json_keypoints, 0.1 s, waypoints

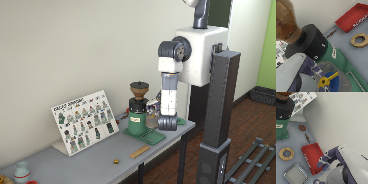R 437 -371 291, 0 0 -100, 82 57 0, 26, tips 15 26 124, 24 67 125, 7 67 125, -10 40 66, -21 39 60. L 327 -26 169, 0 0 -100, -100 1 0, 9, tips 15 -31 124, 15 -66 125, 7 -44 68, -10 -41 60, -22 -40 54. Base. Camera -642 1353 961, 58 -73 -36, -77 -63 3
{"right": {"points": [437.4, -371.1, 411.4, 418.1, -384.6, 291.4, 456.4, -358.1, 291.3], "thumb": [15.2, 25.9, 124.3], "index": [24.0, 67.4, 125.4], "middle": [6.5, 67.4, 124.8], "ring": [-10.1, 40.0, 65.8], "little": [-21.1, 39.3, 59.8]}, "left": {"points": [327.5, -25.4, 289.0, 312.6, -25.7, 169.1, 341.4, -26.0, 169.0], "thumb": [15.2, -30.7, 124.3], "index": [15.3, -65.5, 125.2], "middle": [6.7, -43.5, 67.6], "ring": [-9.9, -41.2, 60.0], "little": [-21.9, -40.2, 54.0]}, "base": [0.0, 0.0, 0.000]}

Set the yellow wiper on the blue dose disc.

{"right": {"points": [438.1, -370.2, 411.7, 418.8, -383.5, 291.7, 457.0, -356.8, 291.7], "thumb": [15.2, 26.0, 124.3], "middle": [6.5, 67.3, 124.8], "ring": [-10.1, 40.0, 64.9], "little": [-21.2, 39.1, 58.3]}, "left": {"points": [327.5, -25.4, 283.0, 317.0, -25.8, 163.1, 337.0, -26.0, 163.0], "thumb": [15.4, -36.1, 122.9], "index": [15.7, -60.6, 124.2], "middle": [6.7, -43.7, 67.3], "ring": [-10.0, -41.3, 59.5], "little": [-21.6, -40.2, 53.7]}, "base": [0.0, -0.1, 0.000]}
